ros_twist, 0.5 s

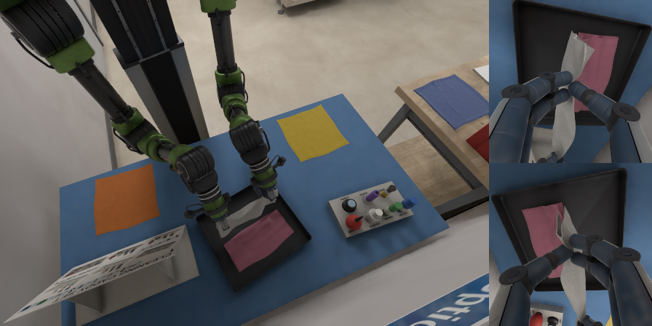R 577 -84 1008, 11 0 -99, -99 7 -11, 0, tips 0 -7 143, 12 7 145, -12 7 145. L 577 77 1008, 11 0 -99, 99 7 11, 0, tips 0 6 143, 12 -6 145, -12 -7 146. Base. Camera 787 -106 1738, -41 23 -88, 53 85 -3

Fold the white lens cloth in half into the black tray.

right_twist: {linear: {x: 0.122, y: -0.003, z: -0.010}, angular: {x: 0.01, y: -0.12, z: 0.02}}
right_gripper: {position: 0.000}
right_thumb: {thumb_x: 0.000, thumb_y: 0.000, thumb_z: 0.000}
right_index: {index_x: 0.000, index_y: 0.000, index_z: 0.000}
right_middle: {middle_x: 0.000, middle_y: 0.000, middle_z: 0.000}
left_twist: {linear: {x: 0.120, y: -0.001, z: -0.011}, angular: {x: 0.01, y: -0.11, z: 0.00}}
left_gripper: {position: 0.000}
left_thumb: {thumb_x: 0.000, thumb_y: 0.000, thumb_z: 0.000}
left_index: {index_x: 0.000, index_y: 0.000, index_z: 0.000}
left_middle: {middle_x: 0.000, middle_y: 0.000, middle_z: 0.000}
cmd_vel: {linear: {x: 0.000, y: 0.000}, angular: {z: 0.000}}
